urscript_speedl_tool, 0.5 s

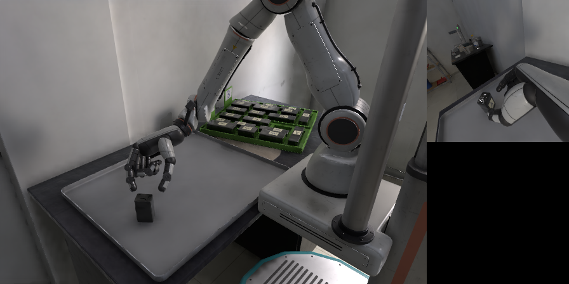R -185 491 681, -2 64 -77, -100 0 3, 36, tips 22 27 176, 22 106 178, 9 62 105, -14 57 94, -30 55 85. Camera 573, 0 46 89, 100 0 0

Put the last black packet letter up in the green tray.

speedl(in_tool([0.004, 0.000, 0.047, -0.01, -0.02, 0.01]), a=5)
rq_move(187)
set_thumb([0.000, 0.000, 0.000])
set_index([-0.002, 0.002, 0.000])
set_middle([0.000, 0.000, 0.000])
set_ring([0.000, 0.000, 0.000])
set_little([0.000, 0.000, 0.000])
